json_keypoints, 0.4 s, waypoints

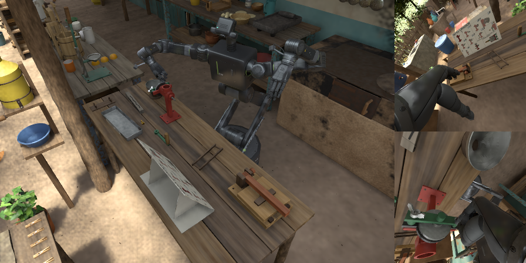R 400 -295 213, 20 92 -34, -47 -21 -86, 0, tips 21 44 80, 18 45 123, 6 44 75, -10 40 66, -22 39 60. L 350 455 398, 0 0 -100, -100 0 0, 96, tips 15 12 123, 21 -106 124, 4 -106 125, -13 -107 122, -28 -104 102. Base. Camera 1452 889 1171, -56 -49 -67, -62 78 -5
{"right": {"points": [375.5, -405.6, 253.3, 404.4, -293.2, 221.4, 395.0, -297.3, 204.3], "thumb": [21.0, 43.9, 80.3], "index": [17.8, 44.5, 123.3], "middle": [6.0, 43.5, 74.7], "ring": [-9.7, 40.4, 65.8], "little": [-21.9, 38.5, 60.1]}, "left": {"points": [350.3, 455.2, 517.6, 292.5, 454.9, 397.5, 408.5, 455.1, 397.6], "thumb": [15.1, 12.0, 123.1], "index": [21.1, -105.7, 124.2], "middle": [4.0, -106.2, 125.3], "ring": [-12.5, -106.9, 121.5], "little": [-28.1, -104.4, 102.2]}, "base": [0.0, 0.0, 0.000]}

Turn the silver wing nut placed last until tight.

{"right": {"points": [377.4, -405.5, 247.5, 406.5, -293.2, 215.4, 397.0, -297.4, 198.3], "thumb": [21.0, 44.3, 80.3], "index": [17.6, 44.5, 122.7], "middle": [6.0, 43.5, 74.6], "ring": [-9.7, 40.4, 65.7], "little": [-22.4, 38.6, 60.8]}, "left": {"points": [350.7, 455.0, 517.7, 292.7, 454.7, 397.7, 408.7, 454.9, 397.7], "thumb": [15.0, 12.0, 123.1]}, "base": [0.2, -0.1, 0.000]}
